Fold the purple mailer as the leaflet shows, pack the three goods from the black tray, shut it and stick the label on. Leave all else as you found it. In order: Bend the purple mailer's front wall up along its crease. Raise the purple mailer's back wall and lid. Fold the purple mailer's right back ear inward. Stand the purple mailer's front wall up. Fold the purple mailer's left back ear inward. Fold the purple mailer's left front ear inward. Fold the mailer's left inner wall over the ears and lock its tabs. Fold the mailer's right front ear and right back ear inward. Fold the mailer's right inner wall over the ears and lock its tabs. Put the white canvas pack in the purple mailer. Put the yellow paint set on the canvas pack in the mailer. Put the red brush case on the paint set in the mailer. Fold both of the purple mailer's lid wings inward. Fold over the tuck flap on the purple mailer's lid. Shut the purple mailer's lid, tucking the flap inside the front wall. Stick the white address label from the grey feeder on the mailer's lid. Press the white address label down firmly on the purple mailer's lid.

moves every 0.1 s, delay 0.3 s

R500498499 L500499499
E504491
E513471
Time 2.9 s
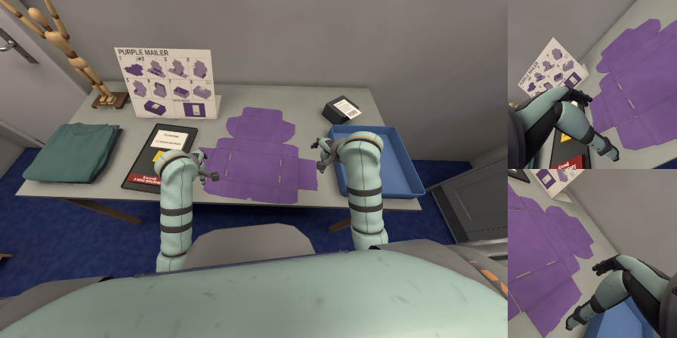C562 R561621327500600500488500599081t513490603i518589604m503590605e582618246 L463626317500600500511500401081t513510603i518411604m503410605e456619231 E494558

L499498499 E521451
E523446
E517461
hold
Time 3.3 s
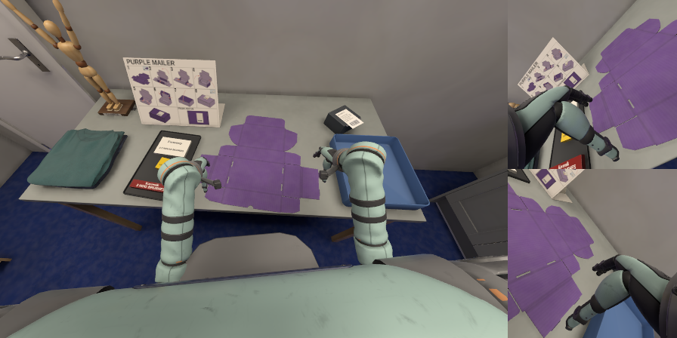C554 R566624321500600500494500600081t513490603i518589604m503590605e583620239 L468628316500600500506500400081t513510603i518411604m503410605e457622231 E497551

hold
hold
hold
hold
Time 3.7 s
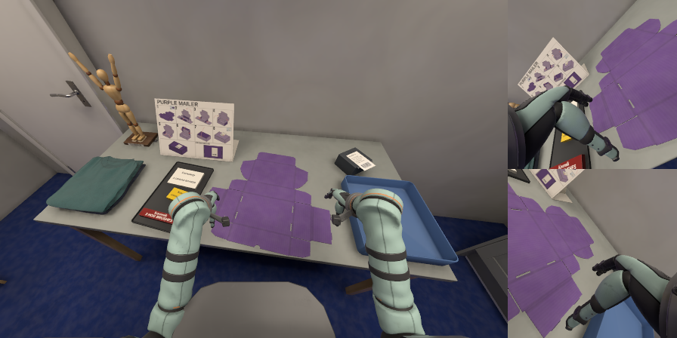C548 R570626317500600500498500600081t513490603i518589604m503590605e583623234 L472631316500600500501500400081t513510603i518411604m503410605e457624232 E500545

hold
B500501499
B503509491
B508523478
B513536465
L492501502 B515541460
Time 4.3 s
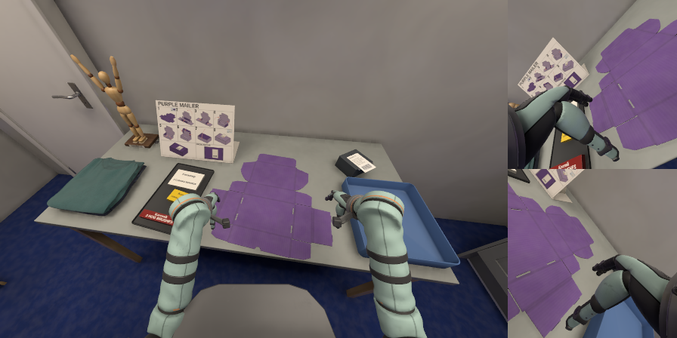C548 R570626317499600500499500600081t513490603i518589604m503590605e582623234 L471631317499600500501500400081t513510603i518411604m503410605e455624232 E500545

B513538463
B509528472
R507501498 B505513487
hold
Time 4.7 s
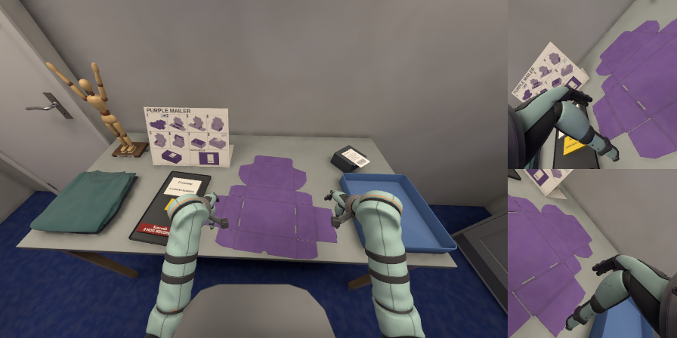C548 R571626316501600500499500600081t513490603i518589604m503590605e585623234 L472631316501600500501500400081t513510603i518411604m503410605e459624231 E500545

hold
hold
hold
hold
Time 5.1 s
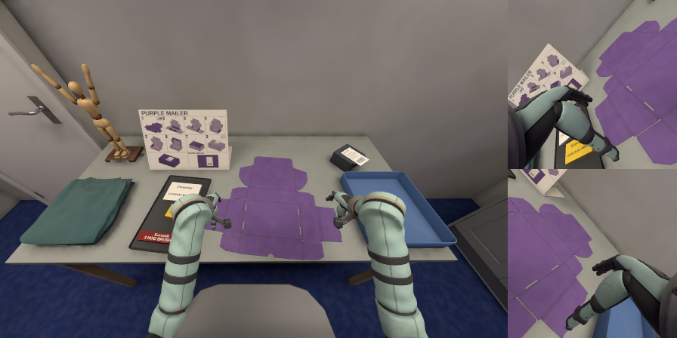C548 R571627316499600500499500600081t513490603i518589604m503590605e583623233 L472630316499600500501500400081t513510603i518411604m503410605e457624232 E500545

hold
hold
hold
hold
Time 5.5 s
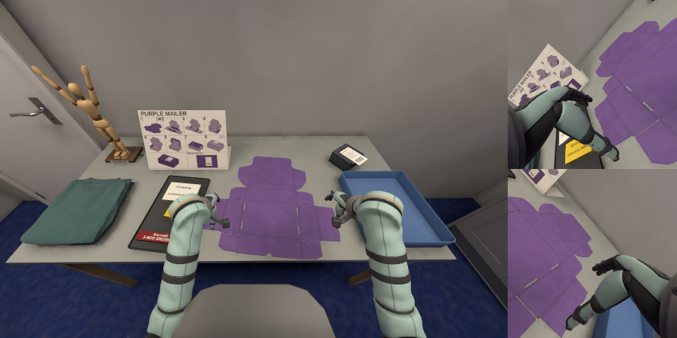C548 R571626316500600500499500600081t513490603i518589604m503590605e584623234 L472631316500600500501500400081t513510603i518411604m503410605e458624232 E500545

hold
Li499500500m500504500
Li498500500m500524497
Li496500500m501545480
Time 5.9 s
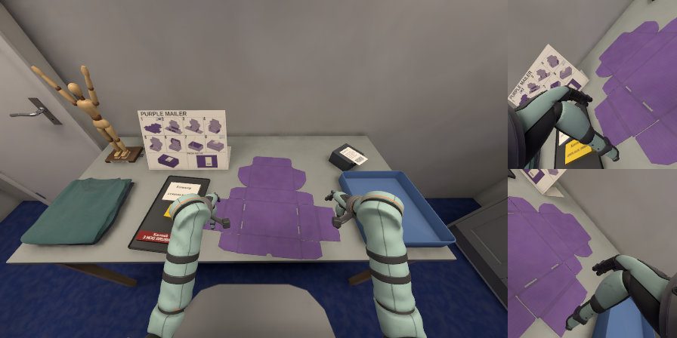C548 R570626317500600500499500600081t513490603i518589604m503590605e583623234 L472631316500600500501500400081t513510603i518411604m503411605e457624232 E500545

Li496500500m501545466
Lm501527462
Lm500510479
hold
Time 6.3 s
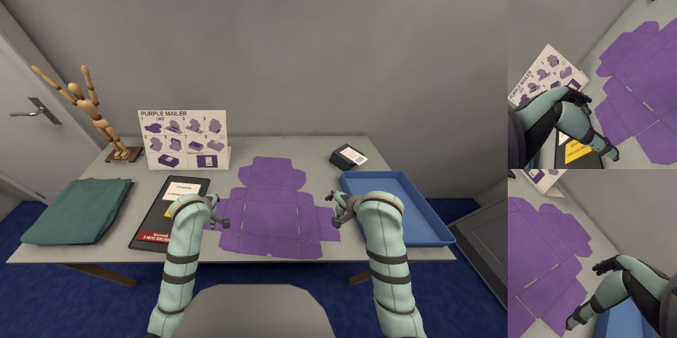C548 R570626316500600500499500600081t513490603i518589604m503590605e583623234 L472631316500600500501500400065t513510603i514411604m504453588e457624232 E500545

Lm500501496
R498499501t500502501i500498501m500498500 L501500498t500498501i500502501
R488508514498497505500t500507501i500493501m500492500 L516508492501501500500t500493501i500507499e485502494
R477518528495493510500t500511501i500489501m500488500 L533518484502502500500t500490498i500512494e470503493
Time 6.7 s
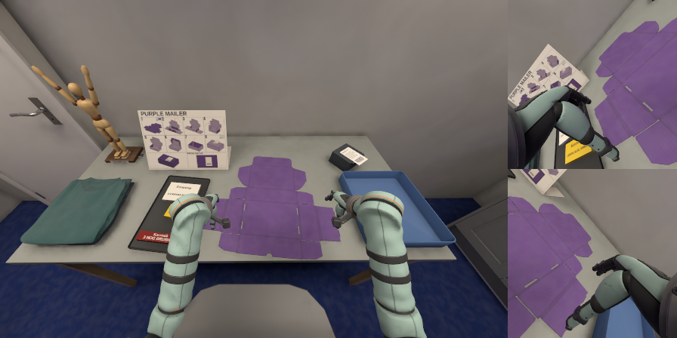C548 R570626316500600500499500600081t513490603i518589604m503590605e583623234 L472631316500600500501500400060t513510603i513412604m504463566e457624232 E500545

R472522535495492511500t500512500i500488500m500488500 L540524480503502500500t500488494i500513489e467502497
R471523537495492512500t500512500i500489500m500488500 L541525479503502499500i500511488e471501504
R470523538495491512500t500512500i500489500m500488500e505491535 L541525479502503499500i500503494e478500510
R471523537495492512500t500514500i500488500m500488500e505488537 L541525479502503499500t497502492i500503496e493499507
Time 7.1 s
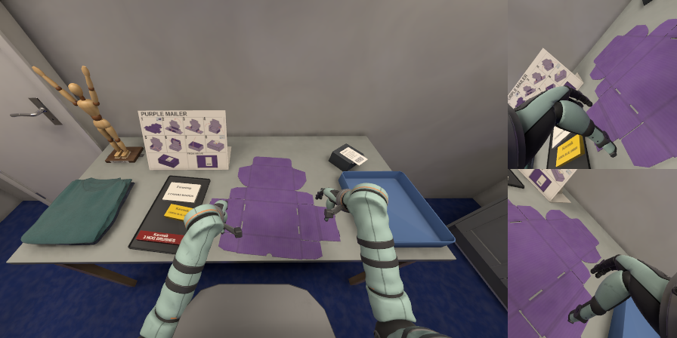C548 R560635329487599492489507599062t513502604i518576605m503577605e581622243 L486639310499600504499504400039t514497602i513428597m505464563e447625230 E500545

R473523537495492512500t500513500i500489500m500488500 L542525479502502499500e506500500
R472523537495492513500t500511500i500488500m500488500 L542524478503502499500t499501488e513500498
R470523536495492513500t500510500i500488500m500488500e488481542 L541523479503503499500t499499493e516500499
R471522535496492512500t500509500i500494500m500495500e490475545 L539522480502503499500t500497495e518500500
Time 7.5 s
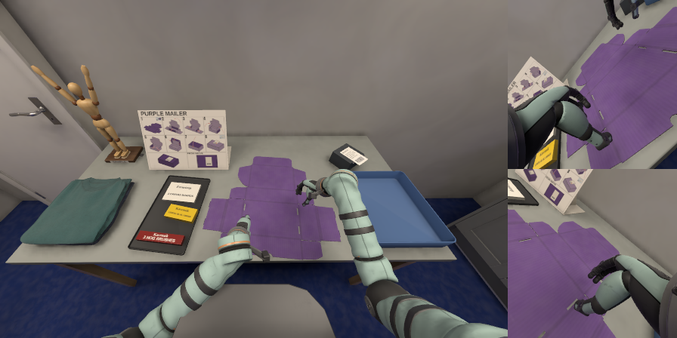C548 R548645343473594481476512596036t513515605i518564606m503564605e580617259 L503650302500600507496507400032t514493599i513432592m505464563e444625232 E500545

R482514522498496507500t500504500i500495500m500495500e493481530 L525514487501502499500t500498499i500501500
R494503508500499502500t500503500e497493510 L508504495t500496500i501505499m501500498
Rt500504499i500494499m500496499 L500499498t500499500i500501500m501500500
R499498498t500501500i500499500m500499500 Lt500499498i500499500
